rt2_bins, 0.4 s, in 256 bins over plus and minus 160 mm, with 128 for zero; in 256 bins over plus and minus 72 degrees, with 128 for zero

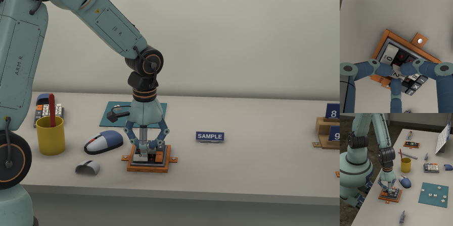R 273 -266 842, 0 0 -100, 100 4 0, 17, tips 0 -16 132, 14 8 133, -15 8 133. Base. Camera -994 -470 1592, 89 10 -45, 11 -99 0

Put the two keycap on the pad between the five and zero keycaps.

0 127 129 123 128 128 124 229 128 128 128 128 128 128 128 128 128 128 128 128
